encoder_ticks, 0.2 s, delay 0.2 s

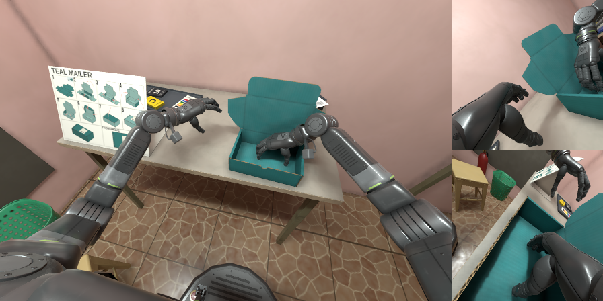R joints 60 20 -55 70 79 -71 -48, 543 -44 817, 1 -1 -100, 13 99 -1, 88, tips 15 -5 124, 21 99 125, 4 99 125, -12 99 121, -28 99 105. L joints 29 34 -12 97 71 -45 -30, 590 213 926, 49 -36 -79, -63 48 -61, 86, tips 15 4 124, 21 -98 126, 4 -97 125, -12 -98 122, -28 -98 106. Torso joints 270. Base. Head 14 46. Camera 96 21 1356, 63 17 -76, 24 -97 -1
2731,2280,1420,2850,2950,1241,1506,88,15,-5,124,21,99,125,4,99,125,-12,99,121,-28,99,105,2377,2437,1915,3148,2855,1536,1707,86,15,4,124,21,-98,126,4,-97,125,-12,-98,122,-28,-98,106,270,0,0,2048,2207,2570

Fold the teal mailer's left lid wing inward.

2733,2273,1403,2834,2933,1231,1515,85,16,-5,124,21,98,125,3,92,128,-12,100,121,-28,100,105,2354,2330,1915,3231,2512,1547,1955,87,15,4,124,21,-99,126,4,-98,125,-12,-98,122,-28,-98,106,269,0,0,2048,2206,2569
